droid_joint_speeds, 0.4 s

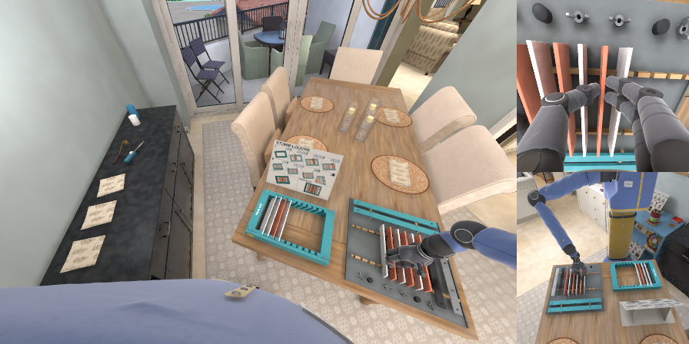R joints 69 68 -109 103 -52 -14 32, 559 -510 59, 0 4 -100, 1 100 4, 6, tips 0 -15 176, 15 14 178, -15 14 178. Torso joints 928. Base. Camera 129 17 976, 61 24 -76, 35 -94 -1

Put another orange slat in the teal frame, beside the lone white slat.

[0.00, -0.01, 0.00, -0.01, 0.01, 0.00, 0.00, 1.00, 0.000, 0.026, -0.011, 0.000, -0.019, -0.009, 0.000, -0.019, -0.007, 0.000, 0.000, 0.000, 0.000]
